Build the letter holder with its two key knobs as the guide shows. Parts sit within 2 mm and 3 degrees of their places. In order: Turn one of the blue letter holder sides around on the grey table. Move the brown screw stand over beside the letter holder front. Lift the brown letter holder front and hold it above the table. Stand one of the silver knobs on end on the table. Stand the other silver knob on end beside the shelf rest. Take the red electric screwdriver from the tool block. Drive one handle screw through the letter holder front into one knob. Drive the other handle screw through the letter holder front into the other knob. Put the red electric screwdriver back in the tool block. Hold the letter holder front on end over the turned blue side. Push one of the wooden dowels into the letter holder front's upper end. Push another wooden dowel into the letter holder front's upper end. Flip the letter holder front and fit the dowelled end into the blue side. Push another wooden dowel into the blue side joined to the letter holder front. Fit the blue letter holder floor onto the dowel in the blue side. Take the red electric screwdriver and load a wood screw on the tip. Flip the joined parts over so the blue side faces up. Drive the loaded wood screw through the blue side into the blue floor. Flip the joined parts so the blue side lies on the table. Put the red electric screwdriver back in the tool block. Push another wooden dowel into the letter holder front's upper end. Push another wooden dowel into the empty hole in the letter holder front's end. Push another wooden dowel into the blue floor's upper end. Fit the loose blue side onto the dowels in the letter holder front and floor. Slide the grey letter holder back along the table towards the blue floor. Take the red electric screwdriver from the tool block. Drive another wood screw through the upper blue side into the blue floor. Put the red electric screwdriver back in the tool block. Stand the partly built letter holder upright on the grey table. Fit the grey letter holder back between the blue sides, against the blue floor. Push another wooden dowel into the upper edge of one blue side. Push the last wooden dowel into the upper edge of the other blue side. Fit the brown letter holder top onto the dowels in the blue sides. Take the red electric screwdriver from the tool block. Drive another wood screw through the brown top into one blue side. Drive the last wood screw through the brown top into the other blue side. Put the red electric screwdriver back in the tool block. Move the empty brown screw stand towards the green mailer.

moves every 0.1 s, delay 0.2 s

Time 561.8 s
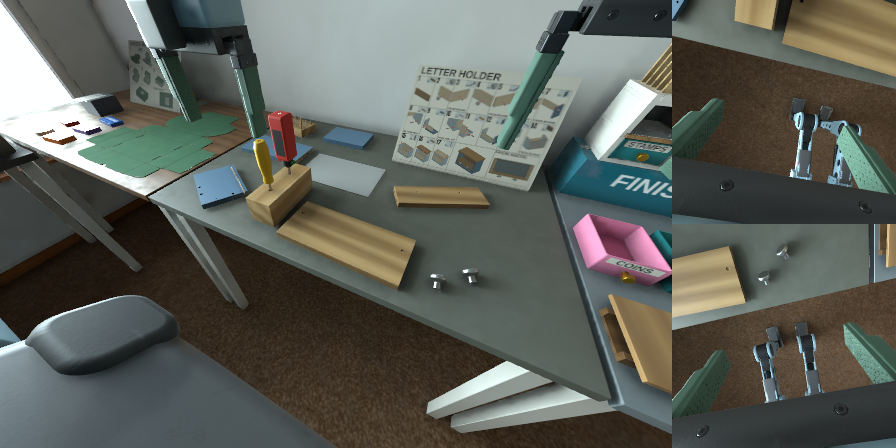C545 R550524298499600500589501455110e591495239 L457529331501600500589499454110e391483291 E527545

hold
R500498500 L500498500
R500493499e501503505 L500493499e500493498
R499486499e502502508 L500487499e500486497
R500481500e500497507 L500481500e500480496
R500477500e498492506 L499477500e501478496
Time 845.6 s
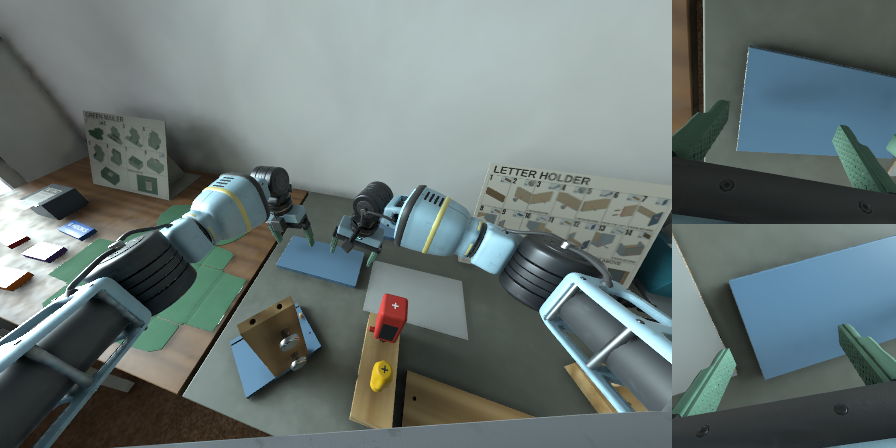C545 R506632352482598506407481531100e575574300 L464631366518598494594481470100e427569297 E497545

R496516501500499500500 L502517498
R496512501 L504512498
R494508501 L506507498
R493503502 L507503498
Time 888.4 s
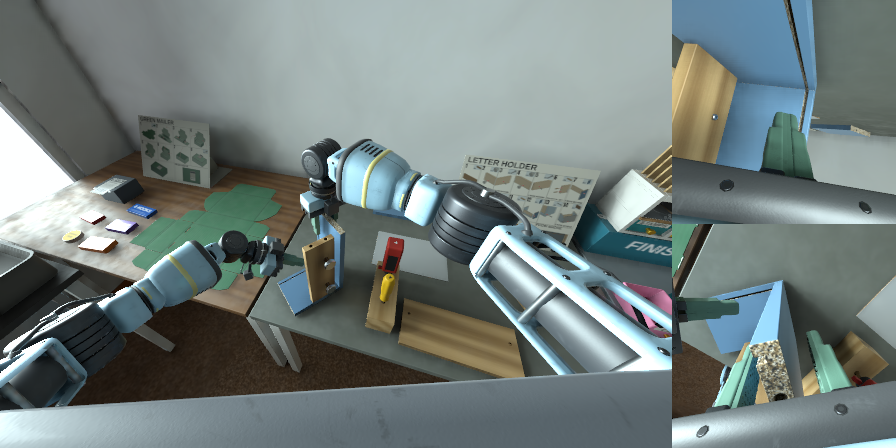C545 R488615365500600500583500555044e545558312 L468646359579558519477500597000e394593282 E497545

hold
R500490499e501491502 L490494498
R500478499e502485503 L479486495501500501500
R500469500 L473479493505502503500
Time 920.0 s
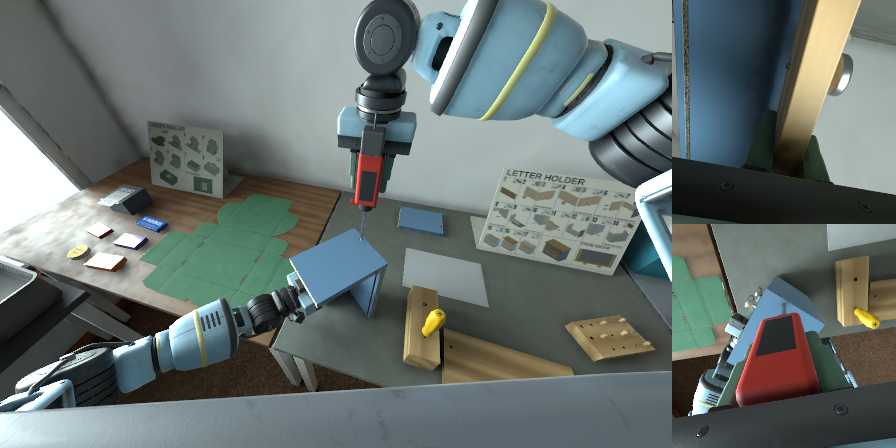C545 R511561340499600501597501476042e579521307 L496635343584499554446500584016e394605269 E497545

R499512500 L500499501
hold
hold
hold
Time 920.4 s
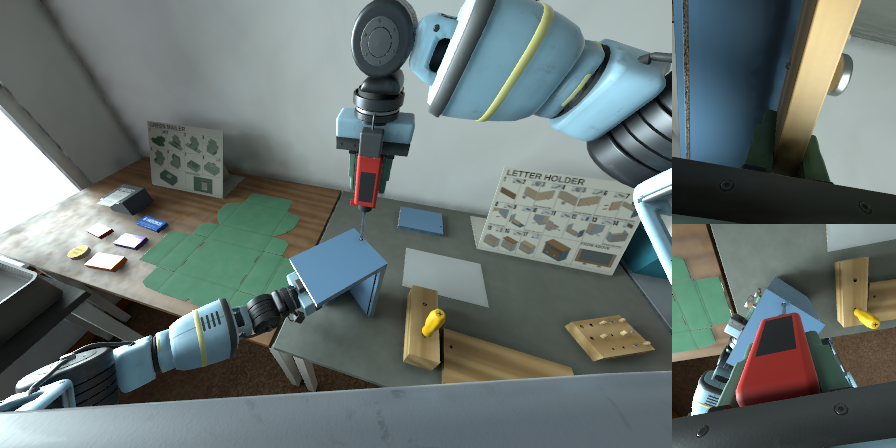C545 R510562340500600502597500476042e579521308 L496635343584499554446500584016e394605269 E497545

R500511500
R500511500
R500511500
R499512500
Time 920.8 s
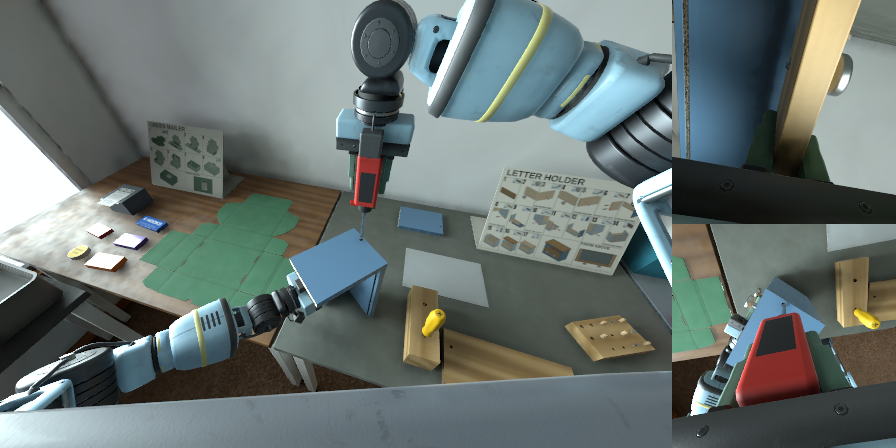C545 R510562340500600502597500476042e579521307 L496635343584499554446500584016e394605269 E497545

hold
hold
hold
R500511500
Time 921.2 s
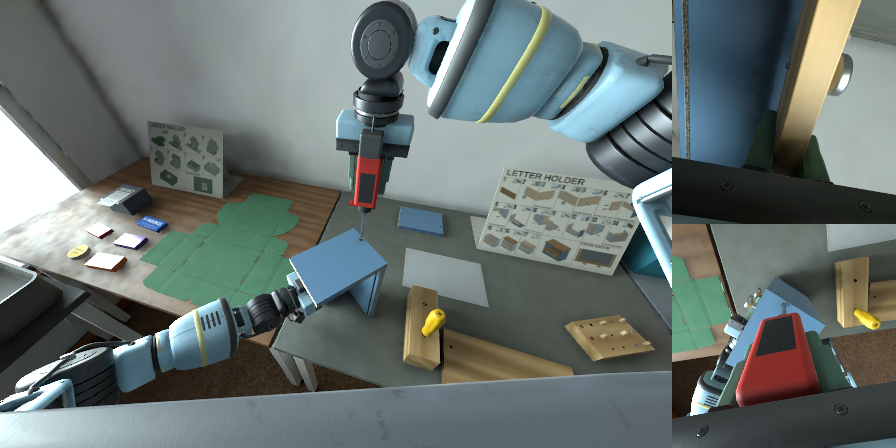C545 R510562340500600502597500476042e579521308 L496635343584499554446500584016e394605269 E497545

R500512500
hold
hold
hold
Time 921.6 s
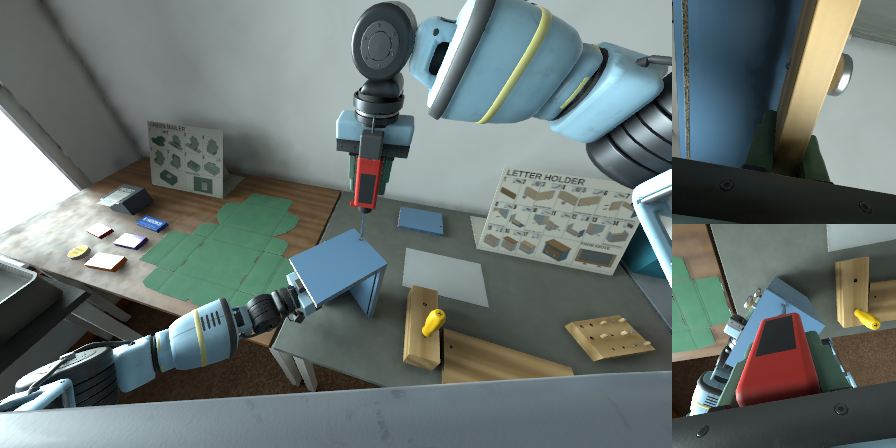C545 R510563340500600502597500476042e579521308 L496635343584499553447500585016e394605269 E497545

hold
R500512500
hold
hold
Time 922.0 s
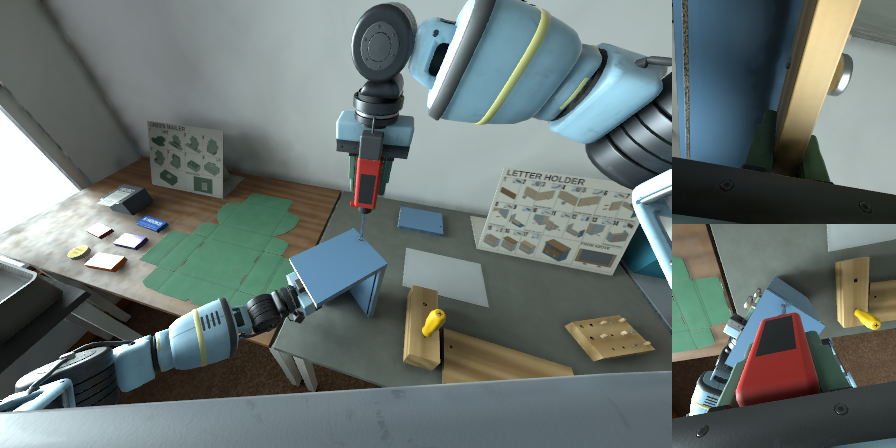C545 R510563340500600502597500476042e579521308 L496635343585499553447500585016e394605269 E497545

hold
hold
R500512500
hold
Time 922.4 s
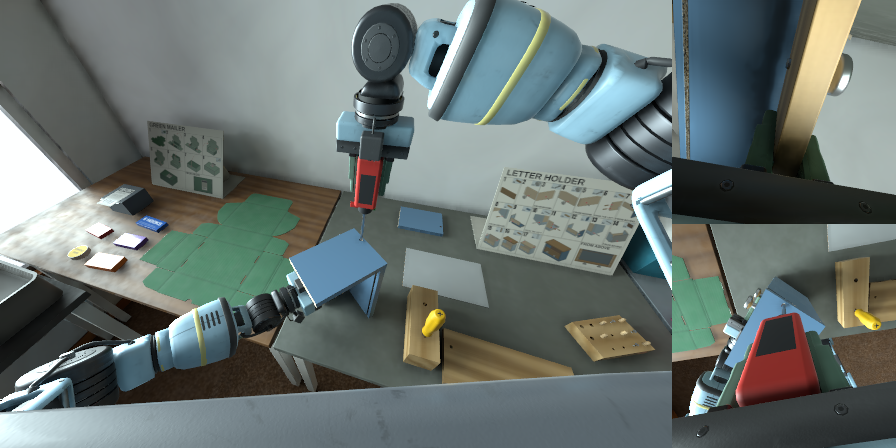C545 R510563340500600502597500476042e579521308 L496635343585499553447500585016e394604270 E497545

hold
hold
hold
hold
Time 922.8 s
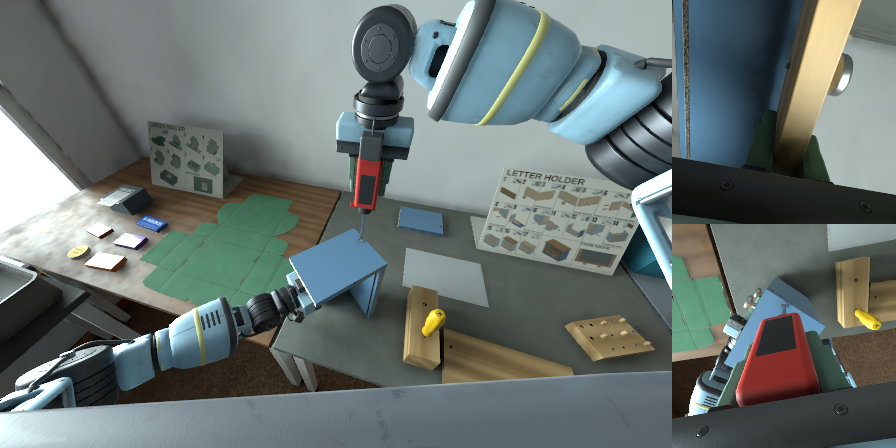C545 R510563340500600502597500477042e579521308 L496635343585500553447500585016e394604270 E497545

R500512500
hold
hold
hold
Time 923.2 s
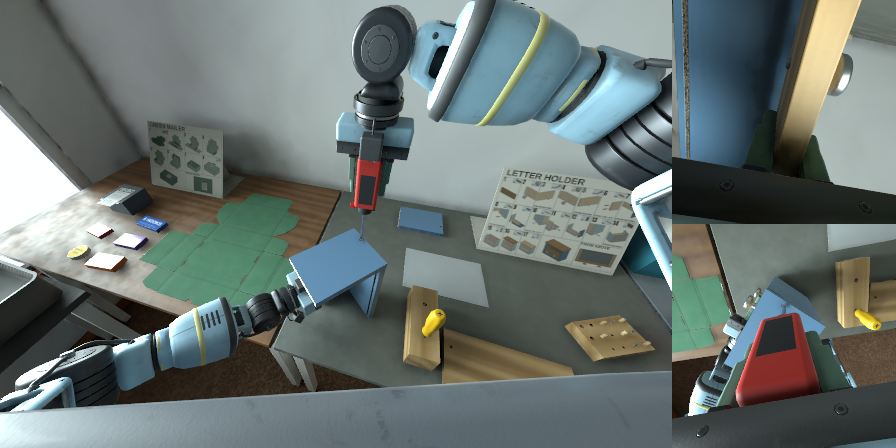C545 R510563340500600502597500477042e579522308 L496635343585499553447500585016e394604270 E497545

hold
hold
hold
R500512500
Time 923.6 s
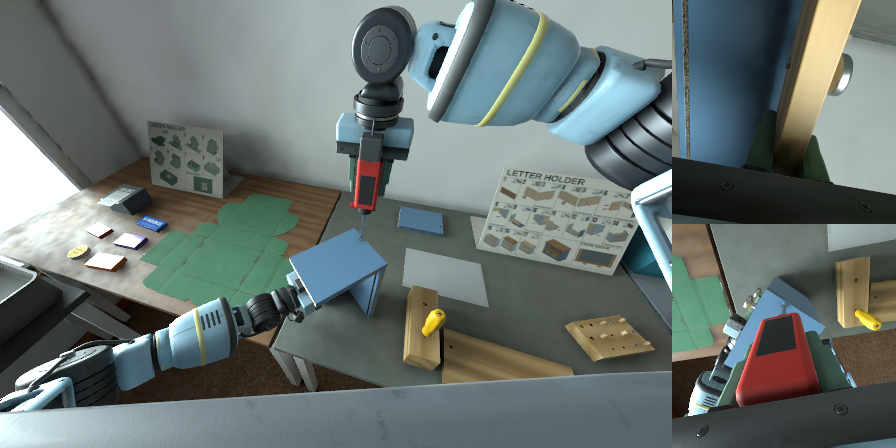C545 R510563340500600502597500477042e579522308 L496635343585499553447500585016e394604270 E497545

hold
hold
hold
hold
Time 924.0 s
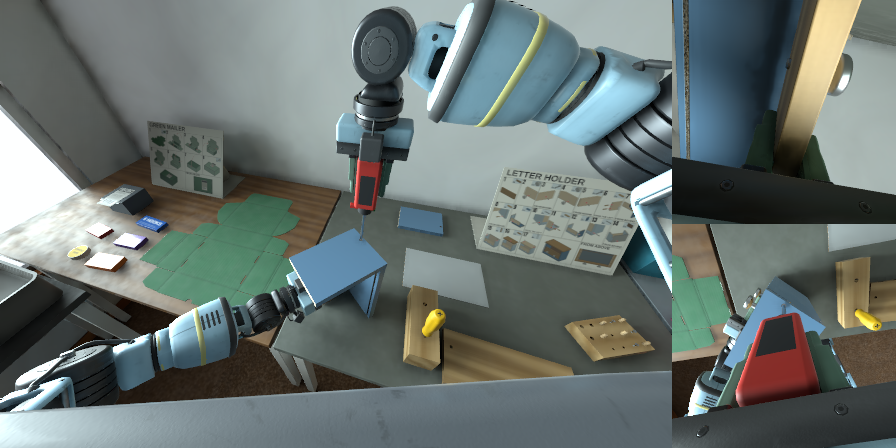C545 R510564340500600502597500477042e579522308 L496635343585499553447500585016e394604270 E497545

hold
hold
R500512500
hold
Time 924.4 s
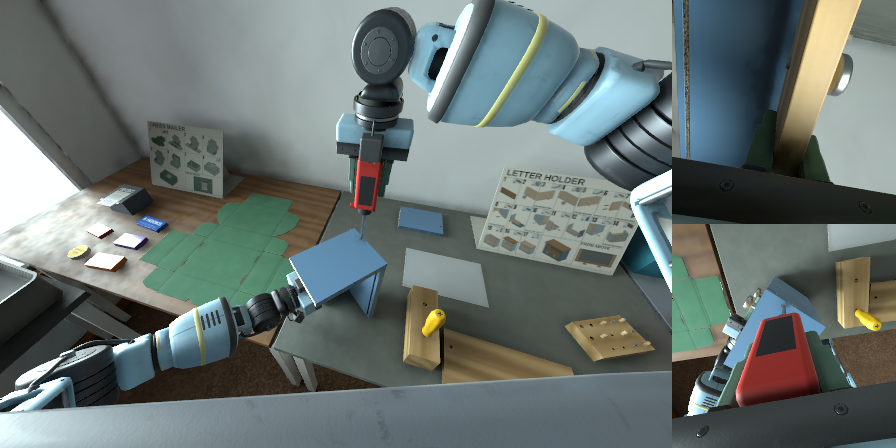C545 R510564340500600501597500477042e579522308 L496635343585500553447500585016e394604270 E497545

hold
hold
hold
hold
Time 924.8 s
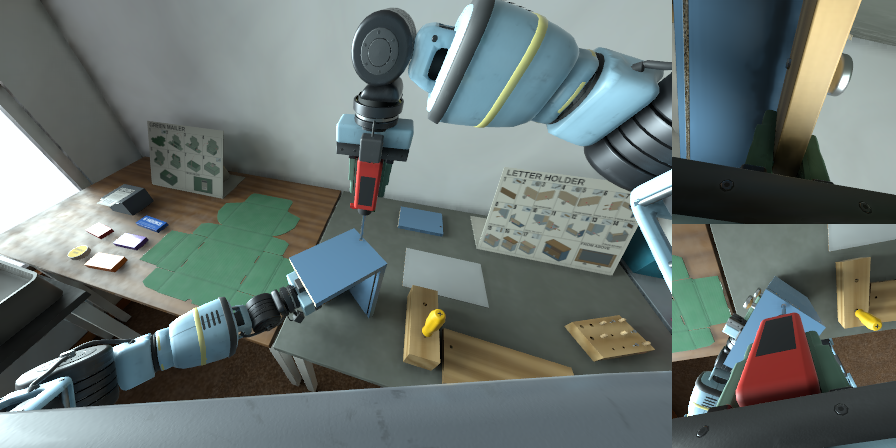C545 R510564340500600502597500477042e579522308 L496635343585499553447500585016e394604270 E497545

R500501500
R500490500
R502478500499500500500
R506472499 L500497500
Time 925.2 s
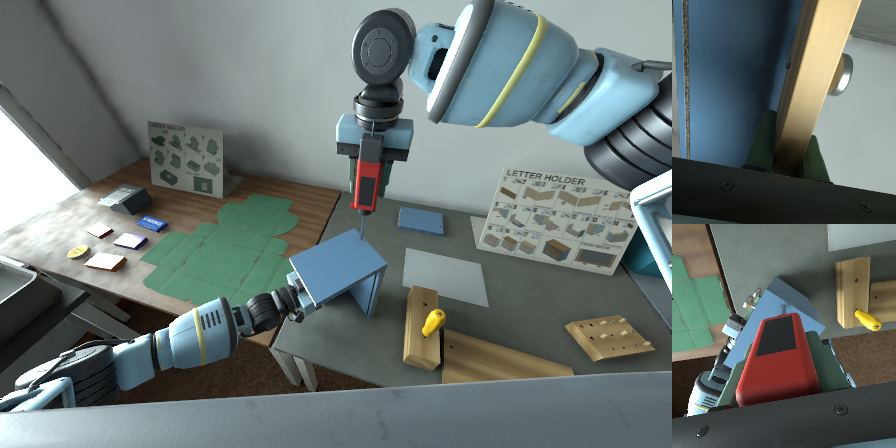C545 R511563339500600501597500476042e579521307 L496634342585500553447500585016e394605269 E497545

R520483500 L500488498497500497500
R533494502 L500479498492500494500
R535500502 L503480496484500489500
R526500501e521501492 L505487493477501484500
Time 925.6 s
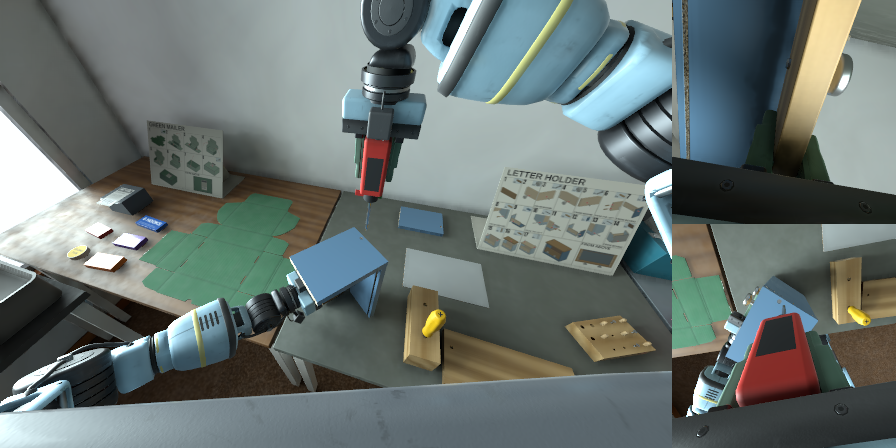C545 R515555339500600500597500476042e581518306 L496633342584500554446502584016e393605268 E497545

R513500501e511499495 L505491490474501482500
R503500500 L504492490473501483500
L505493490473501483500
L505493491474500483500
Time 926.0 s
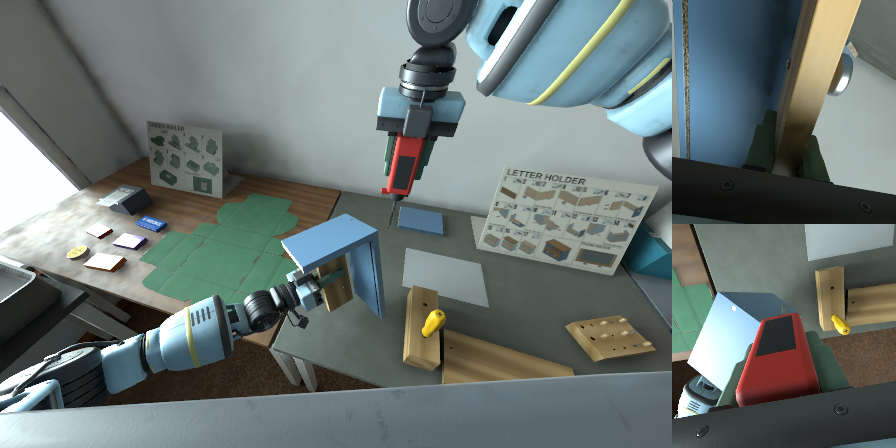C545 R526555340500600500597500476042e590519303 L498626339585500553452545576016e390603268 E497545

L506494491474500483500
L506494490474501483500
L505494491474501483500
L505494491475501484500
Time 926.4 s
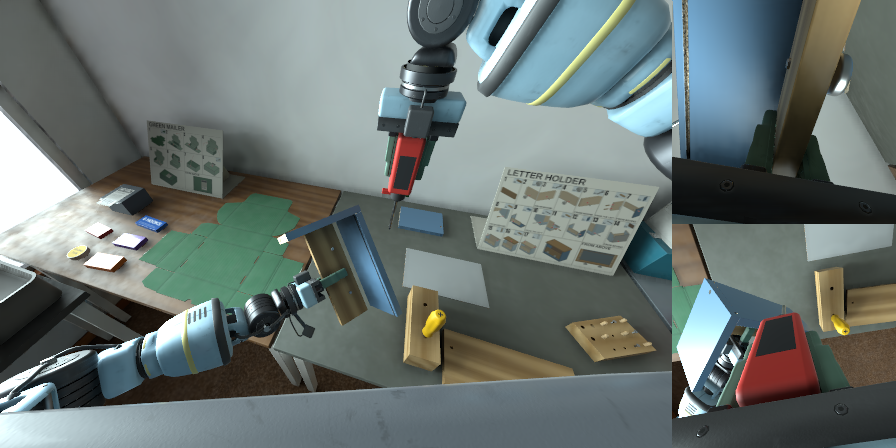C545 R526555340500600500597500476042e590519303 L500624335585501553469582548016e390603267 E497545

L505496491476500484500
L506496490476500484500
L506496490475501484500e502504495
L505496491476501484500e501503497
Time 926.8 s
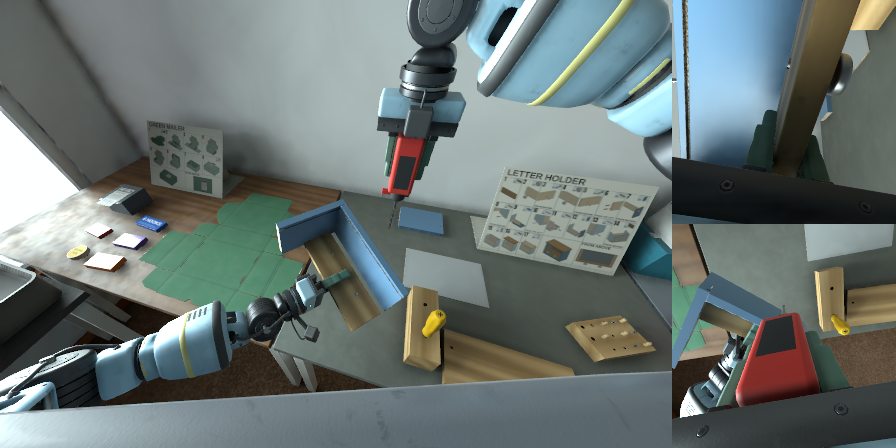C545 R526555340500600500597500476042e590519303 L502622332585501552492599510016e390604266 E497545

L505497491476500484500e501501499
L506498490475500484500e501501499
L506497491476501484500
L506499491476501484500
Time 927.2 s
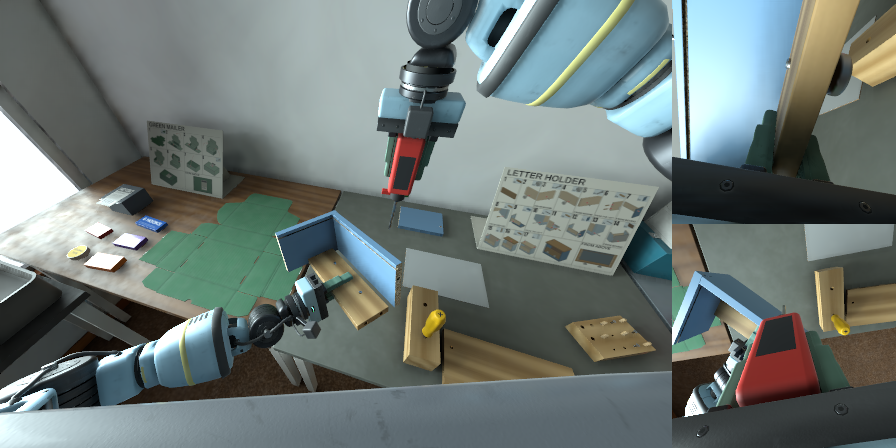C545 R526555340500600500597500476042e590519303 L504622329586501551514596475016e390605265 E497545

L505499491476500484500
L505500491476500484500
L505500491476501484500
L506501491475501484500e504507494
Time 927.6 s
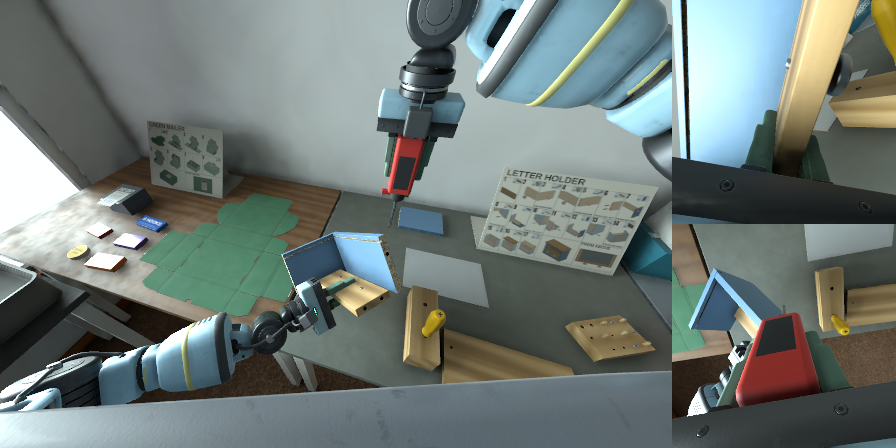C545 R526555340500600500597500476042e590519303 L506622325586500551536571440016e391605265 E497545

L506503491475500484500e505509492
L505506491476500485500
R500498499 L504509493481500487500
L503513495486500490500
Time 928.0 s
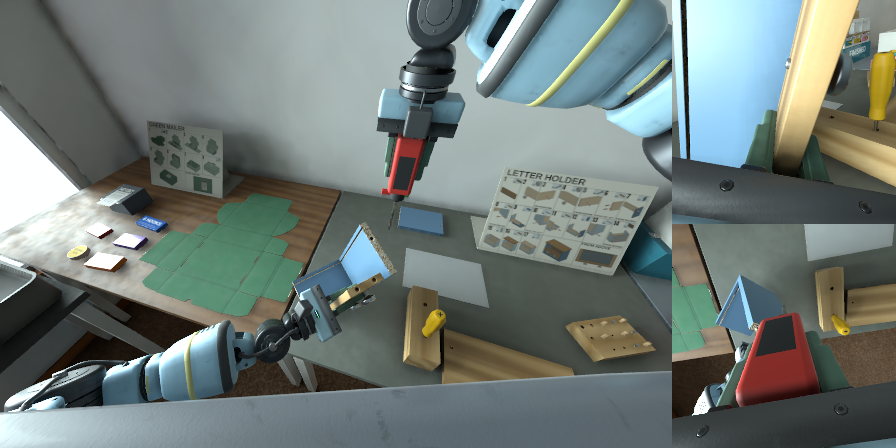C545 R526555340500600500597500476042e590519303 L509624321586500551548531418016e393608263 E497545

L502515497493500495500
L500513499
L500513497
hold
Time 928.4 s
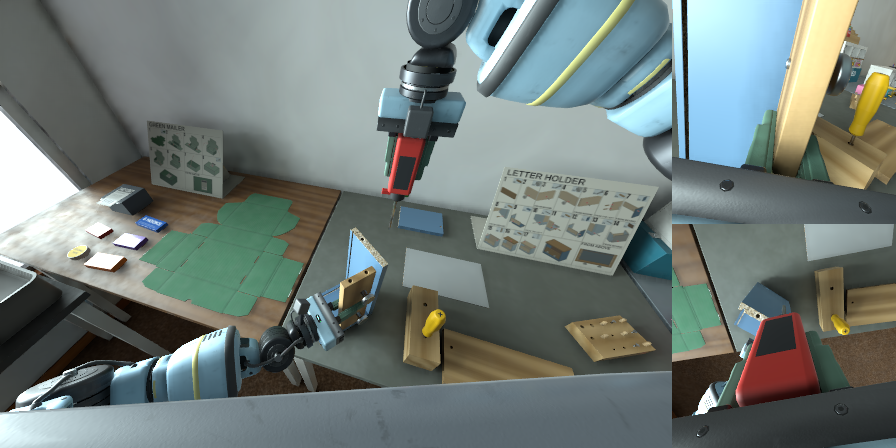C545 R526555340500600500597500476042e590519303 L510628320586498551551504414016e394608265 E497545

hold
hold
hold
hold
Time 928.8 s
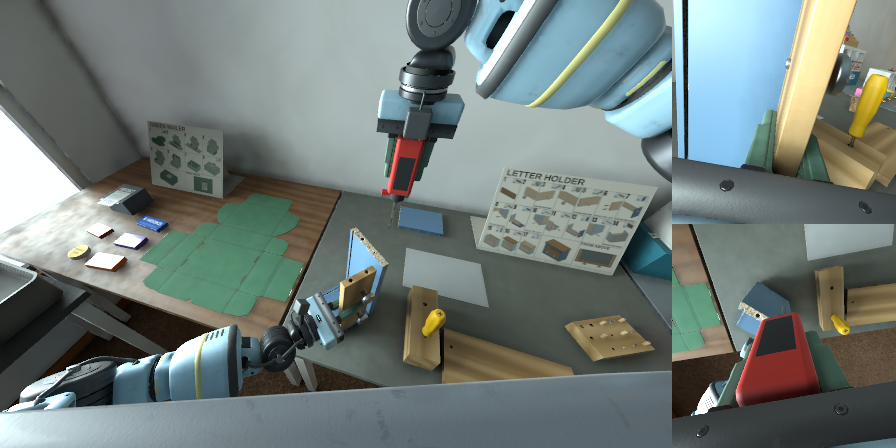C545 R526555340500600500597500476042e590520303 L510628320586497551551505414016e395608265 E497545

hold
R501497501
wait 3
L500509500500500501500
L500506502500499500528
L500505502
hold
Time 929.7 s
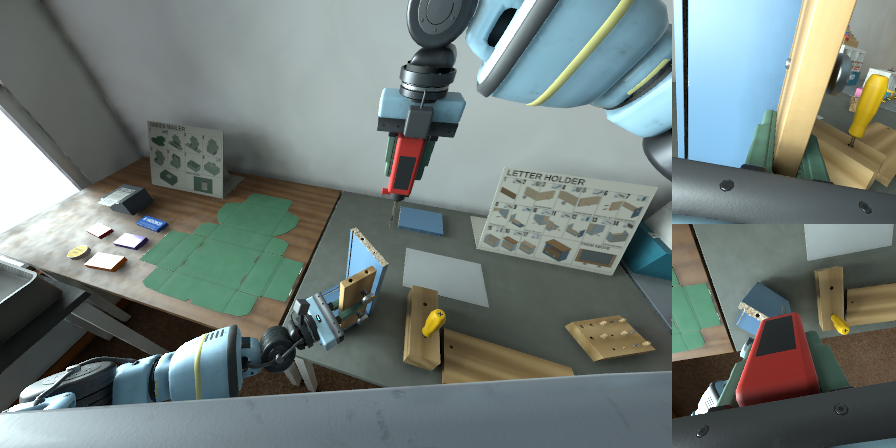C545 R526555340500600500597500476042e590519303 L510628320586497551551504414016e395608265 E497545

hold
hold
hold
hold
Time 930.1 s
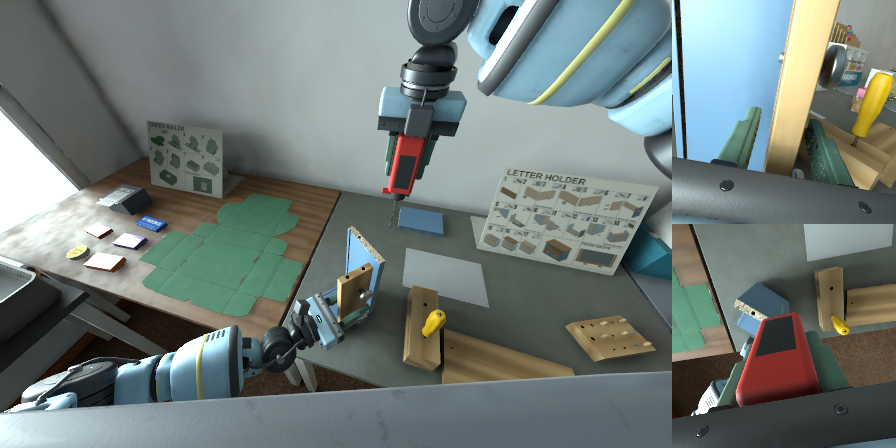C545 R526555340500600500597500476042e590519303 L510629321585496552552504415044e395608265 E497545

hold
hold
R508511497 L489501493
R517524494499500500500 L478501487
R525535491 L473501483
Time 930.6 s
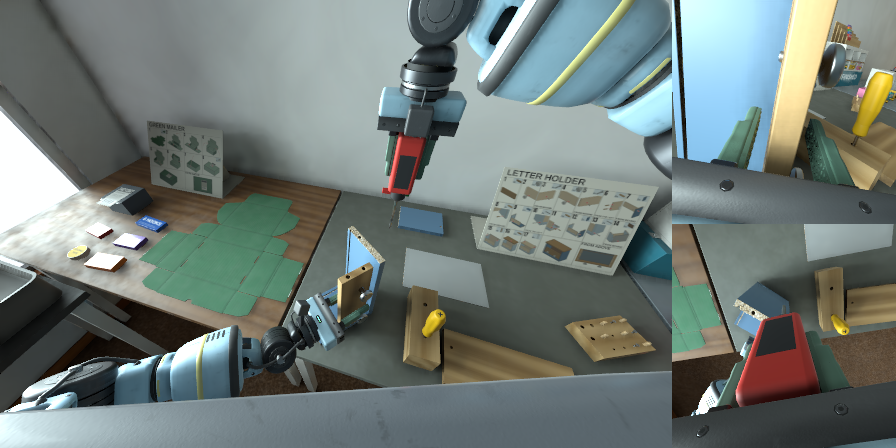C545 R526555340500600500597500477042e591520302 L510629320585496552552505415044e393607264 E497545

R528539489 L472500483499499500500
R529542489499501500500 L468498485496498502500
R527540489e528519485 L466495490494496503500
R520530491e521512487 L472494496492495504500
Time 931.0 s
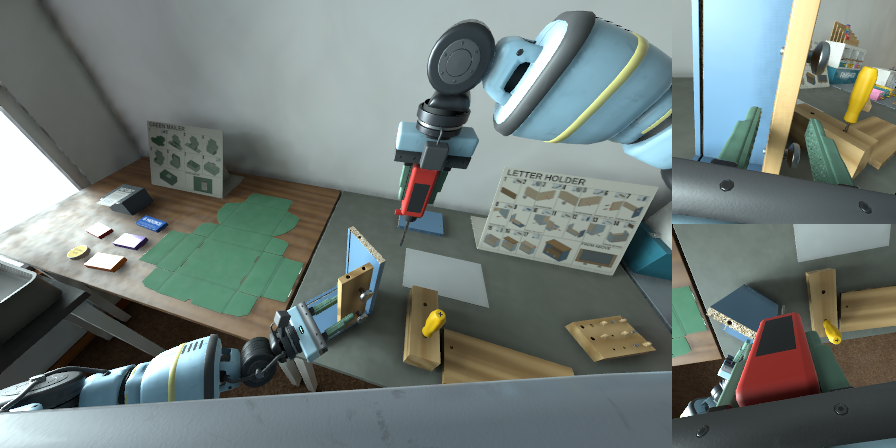C545 R535569337500600500597500476042e601527299 L499630314585497552552504415044e385604260 E497545

R514520494500500500500 L481492501491495504500
R511515496 L486492503491495504500
R510515496 L487493504491495504500
R510515496 L486494504491495505500
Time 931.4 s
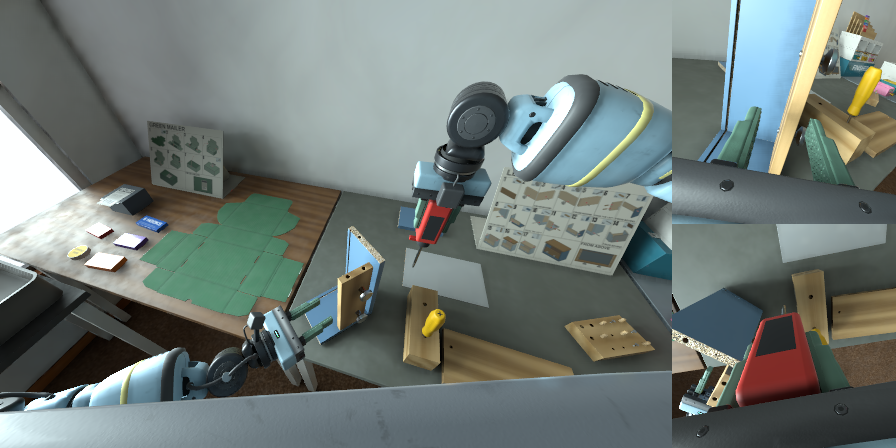C545 R545584333500600499597500475042e611535294 L487626312581510558559497419044e373598252 E497545

R512517495 L483493504489494506500
R515522493 L477490505486492507500
R518527492 L473488506483491508500
R519527493 L471487506481490509500
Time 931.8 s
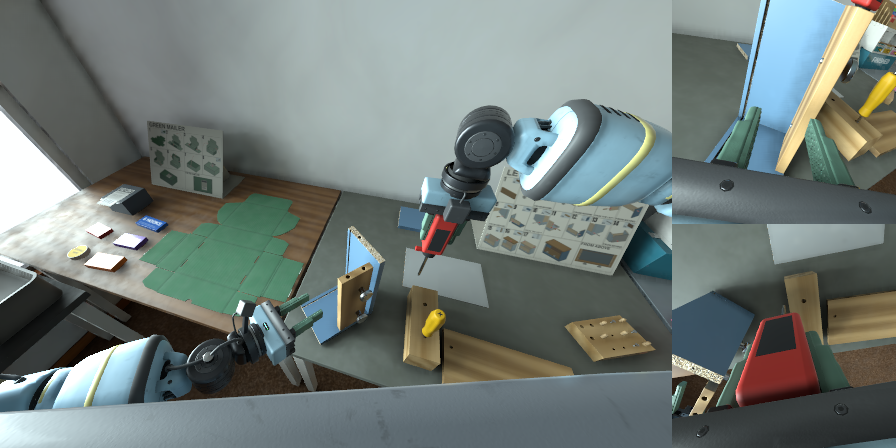C545 R550591331500600499597500475042e616539290 L480623314574525562566490426044e367585259 E497545

R516523494500501500500 L468486505480488510500
R513518495 L465485505479488511500
R507510496 L465485505478488511500
L465484504478488511500e494455506
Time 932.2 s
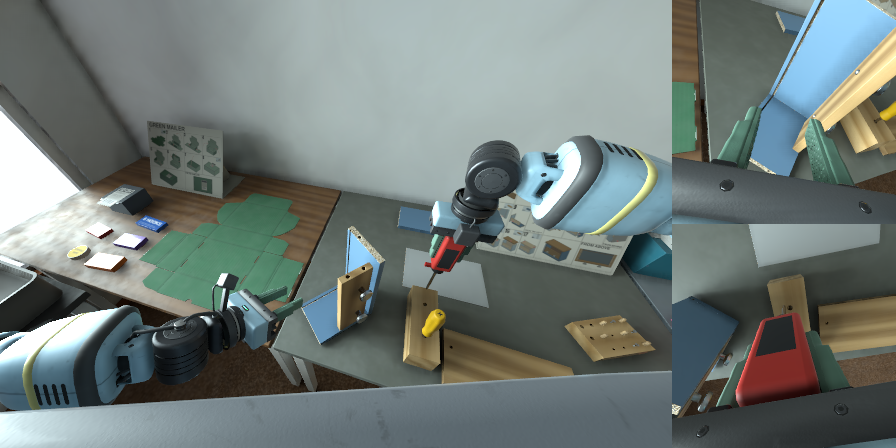C545 R557603328500600499597500475042e621544285 L466616316558552563579481442044e361566264 E497545

L464483504478487511500e496458504
L464482504478487511500e498463503
Re500497500 L462481504477487511500
L460479504476486512500
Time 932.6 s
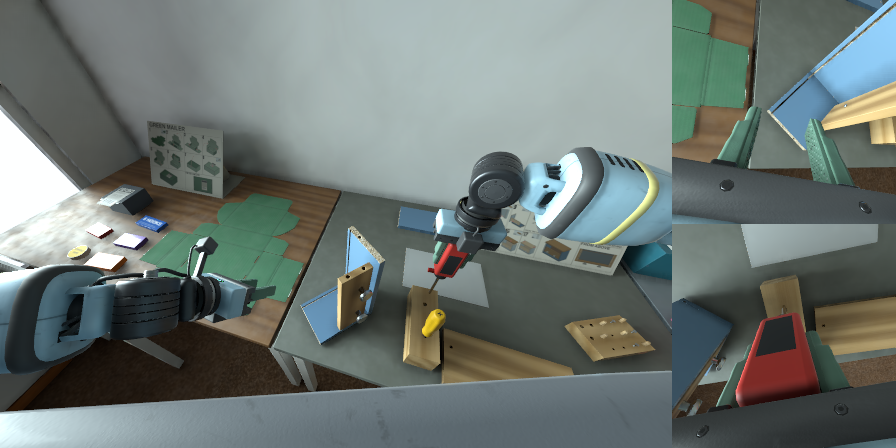C545 R559604327500600499597500475042e621544284 L453610318540575553590480461044e359552265 E497545

L459476504475485513500
L459477503474485513500
L462477503476486512500
L470481503481488510500
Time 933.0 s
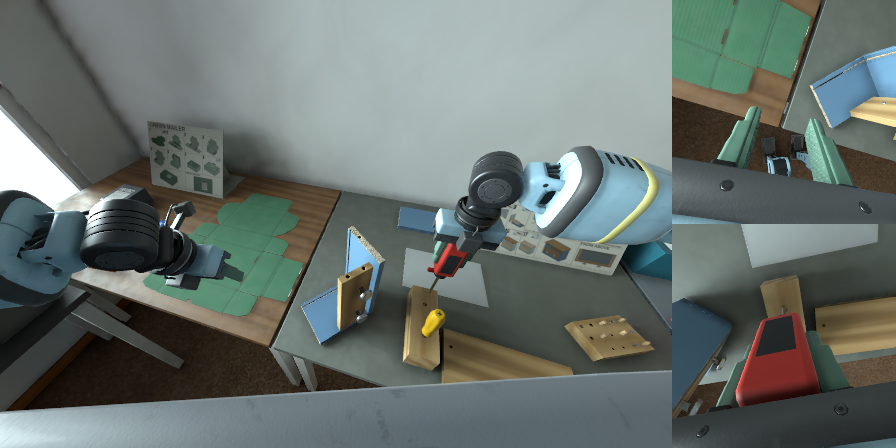C545 R559604327500600499597500475042e621544284 L436601319517595528598487486044e360539266 E497545

L480486502487492507500
R500499500 L490494501494496503500
hold
hold
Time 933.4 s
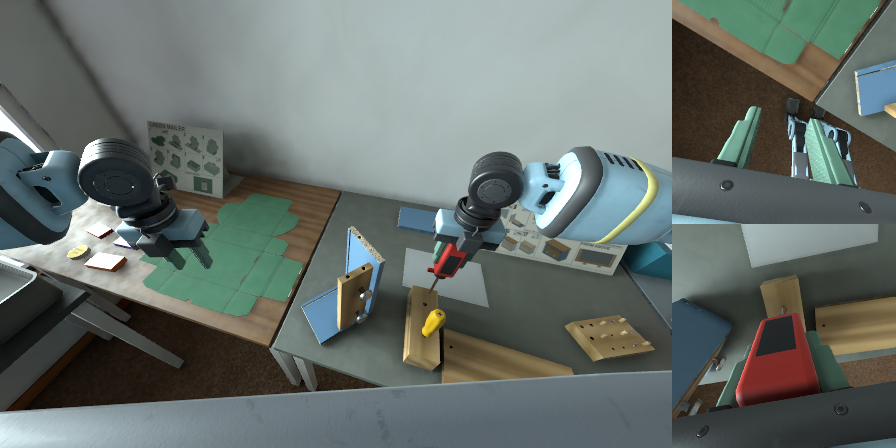C545 R558604327500600499597500475042e621544284 L423593319501600501600499504044e363534270 E497545

hold
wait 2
R499500499
hold
hold
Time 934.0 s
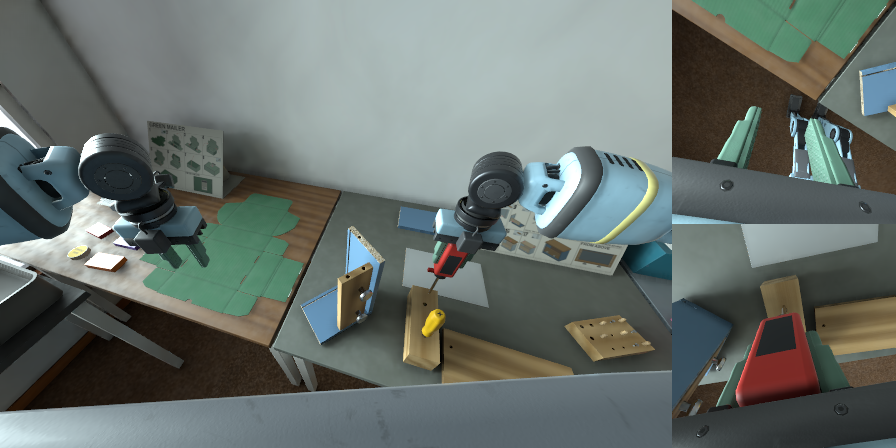C545 R559604327500600499597500475042e621544284 L422592320500600500600500505044e363534270 E497545

hold
R497504493501500500500
R495509486
R496512487501499500500
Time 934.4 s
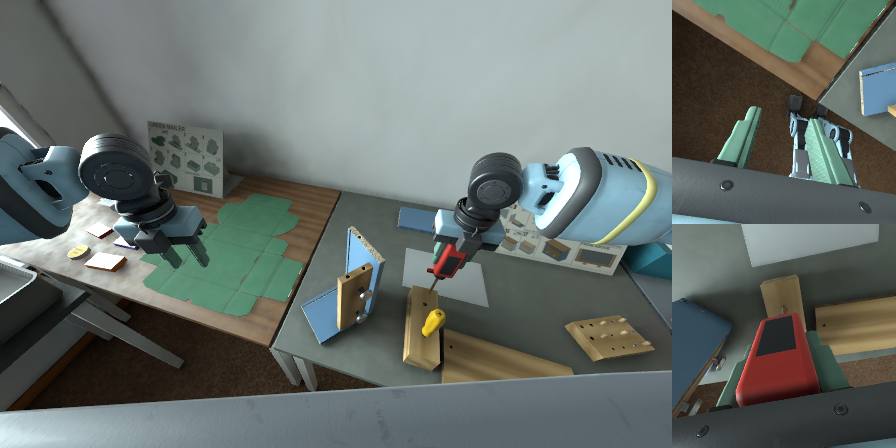C545 R558605326500600499597500475042e621544284 L422592320500600500600500505044e363534270 E497545

R498512493 L500499500
R500512498
R500511500
R500507500
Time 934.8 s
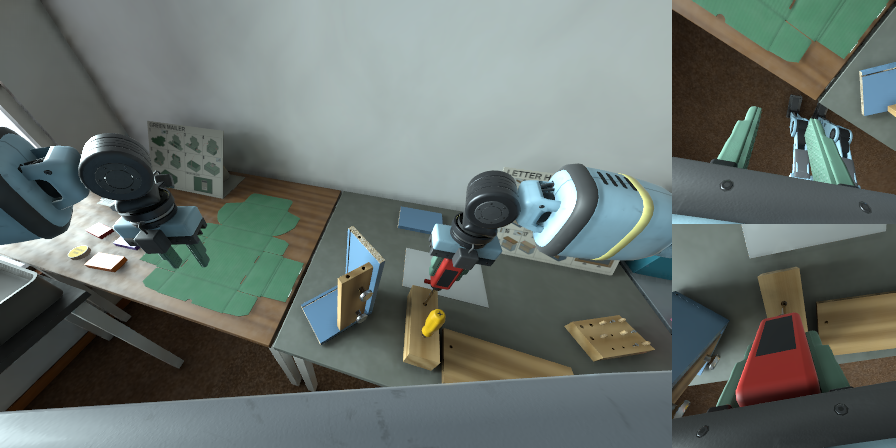C545 R557610322500600500597500476042e622546284 L422592320500600500600500505044e363534270 E497545

hold
hold
hold
R500509500
R500520500500501500500
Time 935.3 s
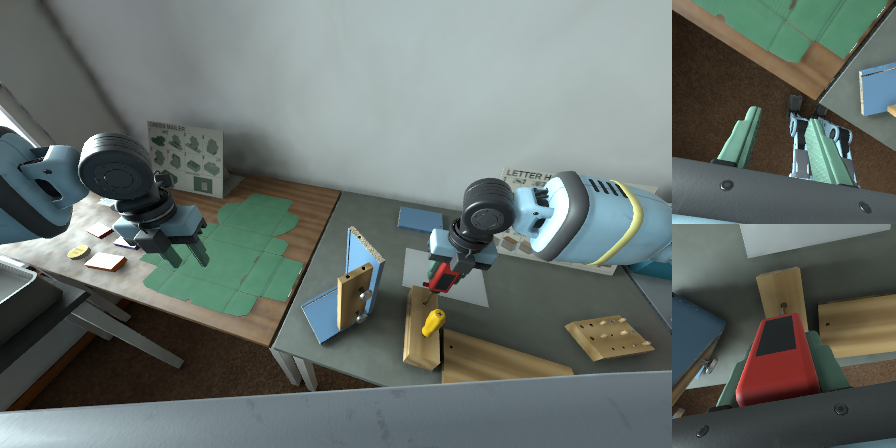C545 R557613322500600500597500475042e622548284 L422592320500600500600500505044e363534270 E497545

R501525499
R500524499e499507502
R500518499e498504502
R500512499e498504502
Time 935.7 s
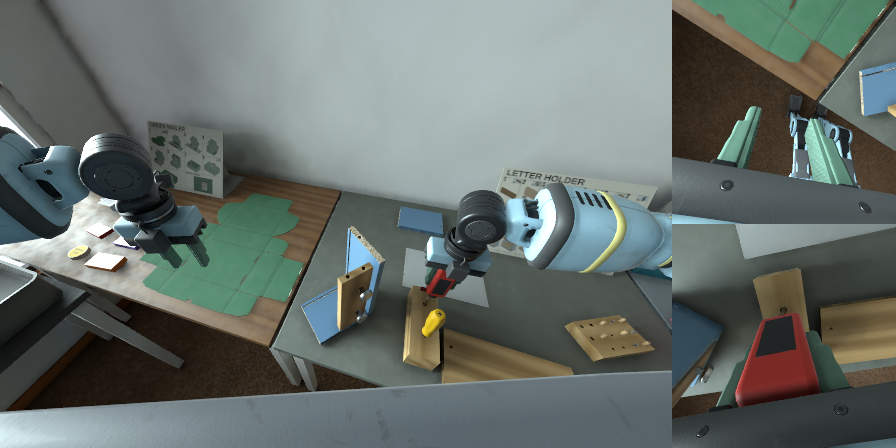C545 R557620322500600501597500475042e622551284 L422592320500600500600500505044e363534270 E497545

Re499501501
R500502499
hold
hold
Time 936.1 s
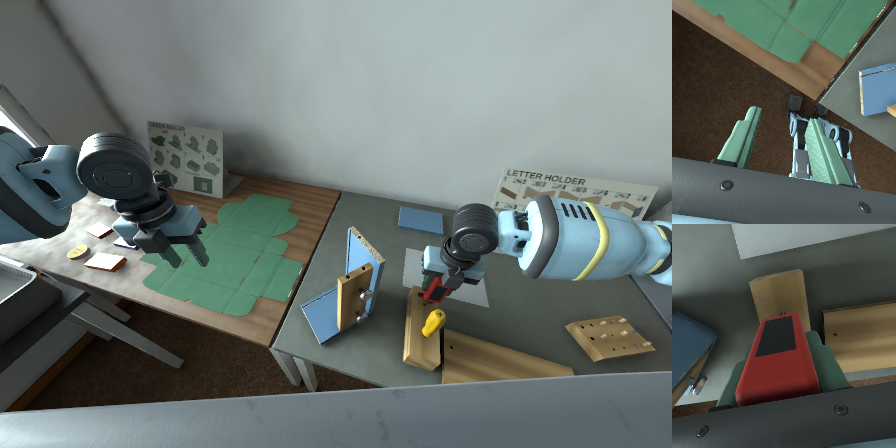C545 R557626322500600501597500475042e621552284 L422592319500600500600500505044e363534270 E497545

R500500499499500500520
hold
hold
hold
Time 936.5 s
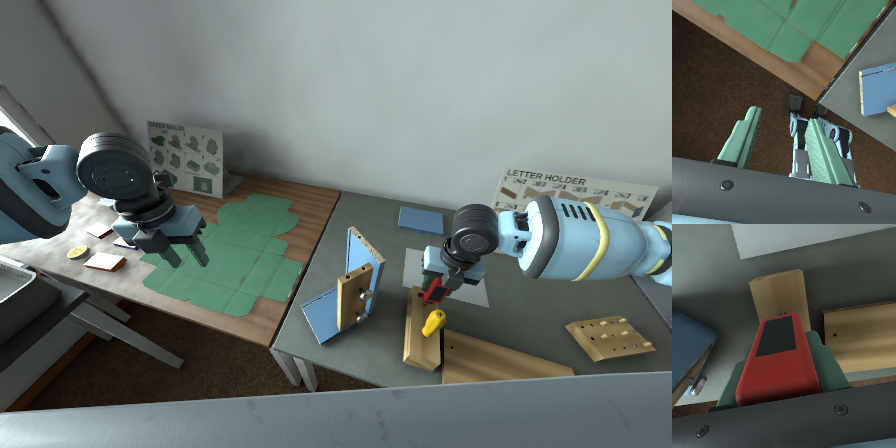C545 R557626322500600501597500475052e621552284 L422592320500600500600500505044e363534270 E497545

R500500500
hold
hold
R500487500
R500473500
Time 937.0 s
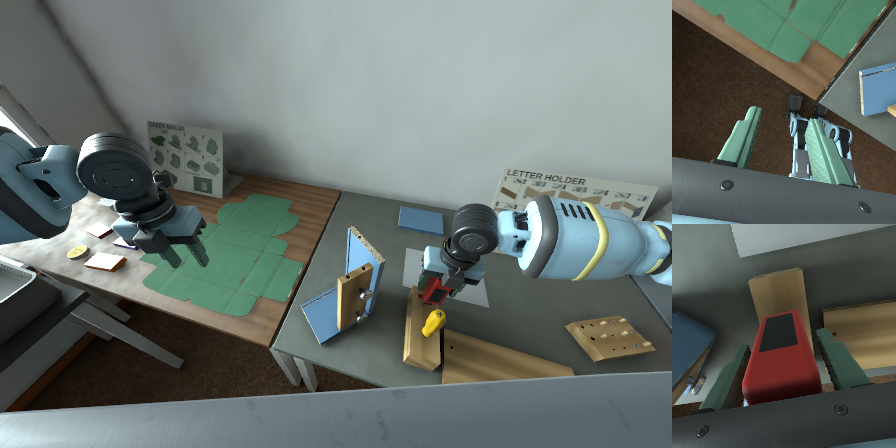C545 R557626322500600500597500475062e621552284 L422592320500600500600500505044e363534270 E497545

R500466500
R500465499
R501464500
R504465502500499500500e503484496
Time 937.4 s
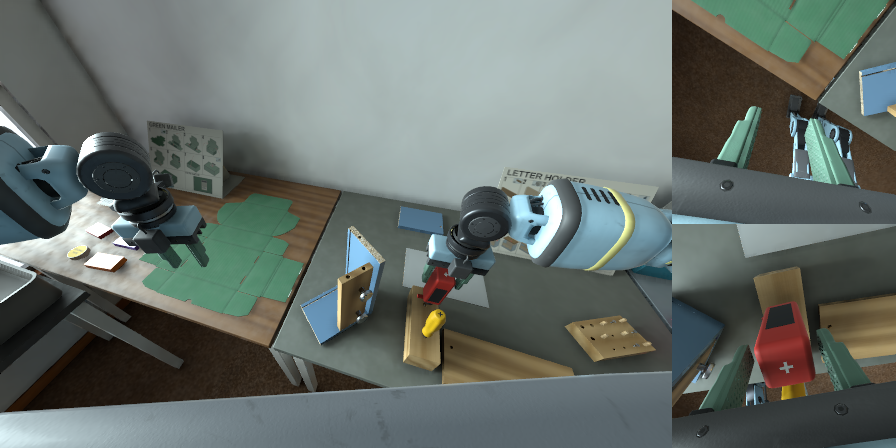C545 R557613322500600500597500475062e622547283 L422592320500600500600500505044e363534270 E497545

R516470509498495501500
R531477516496491501460
R543489518495488501500
R548499518496487501500
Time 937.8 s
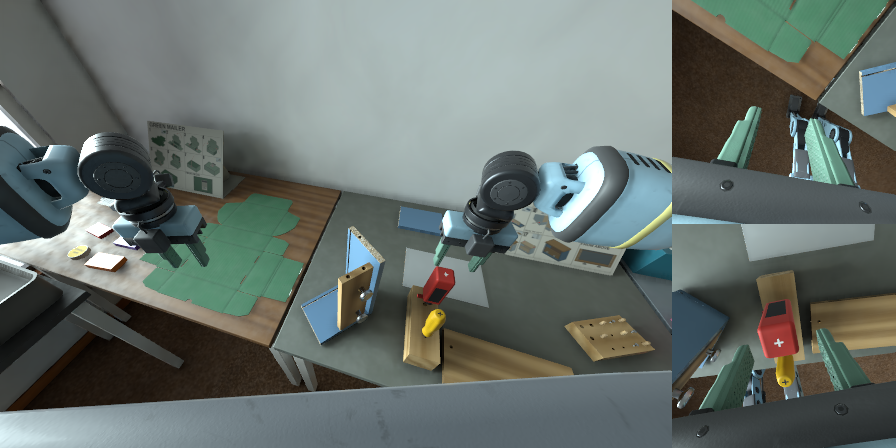C545 R562601325499600499598501480062e624543281 L422592320500600500600500505044e363534270 E497545

R549511514497488501500
R549519510498488501500
R549523506498489500500e509504485
R549524503498489499500
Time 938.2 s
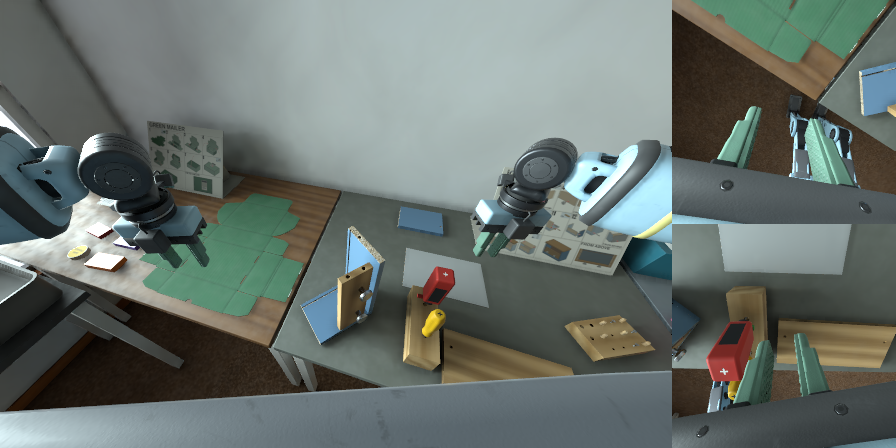C545 R585603332497600492600503500022e630545273 L422592320500600500600500505044e363534270 E497545

R549523499498489499500
R550522496498490499500
R550520494498490499500
R550519491498490499500
